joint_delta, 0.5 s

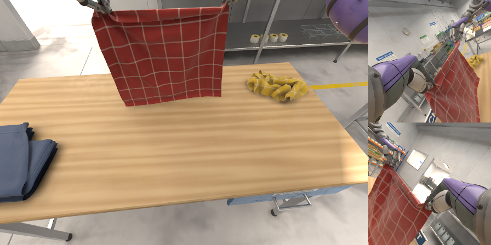R joints 94 45 -58 72 105 -43 -31, 673 -178 1213, 41 39 -82, 60 56 57, 0, tips 15 45 124, 22 56 127, 5 44 122, -12 47 122. L joints 101 41 -66 64 115 -50 -40, 668 160 1205, 30 -38 -88, -56 67 -48, 0, tips 12 -42 123, 22 -50 126, 2 -51 127, -12 -47 122. Torso joints 496. Base. Head -5 52. Camera 124 -6 1382, 61 -5 -79, -9 -100 0

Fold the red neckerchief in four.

R510464511437507490467500t505536478i496472487m499496497 L516460501423508490467500t508465481i497524488m503515491r500499500 E499500
